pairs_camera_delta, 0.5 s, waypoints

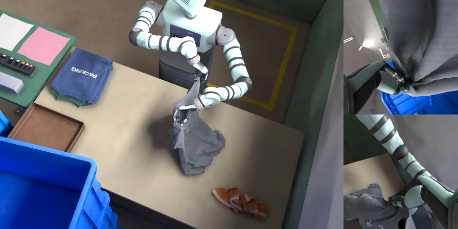R 140 -173 1777, -17 72 67, 93 35 -14, 0, tips 13 30 105, 18 42 105, 5 43 106. L 35 44 1656, -35 93 5, 92 36 -14, 0, tips 13 -31 105, 19 -43 106, 2 -45 105. Base. Camera 2671, 5 -47 -88

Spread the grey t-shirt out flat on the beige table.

R: position x=+0 y=+0 z=+2 rotation rx=-0.1 ry=+0.0 rz=+0.0 thumb thumb_x=+4 thumb_y=+33 thumb_z=-17 index index_x=-3 index_y=-22 index_z=-12 middle middle_x=-1 middle_y=-11 middle_z=-7 | L: position x=+0 y=+1 z=+1 rotation rx=-0.1 ry=+0.0 rz=+0.0 grip=-1 thumb thumb_x=+4 thumb_y=-32 thumb_z=-17 index index_x=-4 index_y=+22 index_z=-11 middle middle_x=+2 middle_y=+8 middle_z=-5 | base forward=+0 left=+0 turn_left=+0.0
